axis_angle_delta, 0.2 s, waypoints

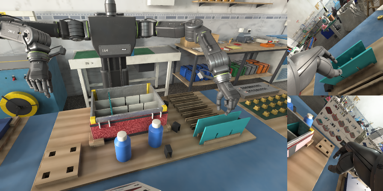R 493 -297 206, 0 0 -100, 100 -1 0, 14, tips 13 21 105, 13 57 105, 5 36 62, -8 34 56, -18 33 50. L 689 356 135, 6 0 -100, -99 -8 -6, 12, tips 13 -22 105, 12 -57 106, 6 -36 62, -8 -33 55, -18 -33 50. Base. Camera 1034 -86 482, -82 25 -52, 28 96 1

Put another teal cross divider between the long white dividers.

right position: 0.0 0.0 0.0; gripper: 1.4; thumb: 0.0 0.0 0.0; index: 0.0 0.0 0.0; middle: 0.0 0.0 0.0; little: 0.0 0.0 0.0
left position: 0.0 0.0 -2.7; rotation: 0.10 -0.80 0.59 0.4; gripper: 1.2; thumb: 0.0 0.0 0.0; index: 0.0 0.0 0.0; middle: 0.0 0.0 0.0; ring: 0.0 0.0 0.0; little: 0.0 0.0 -0.1
base: 0.0 0.0 0.0
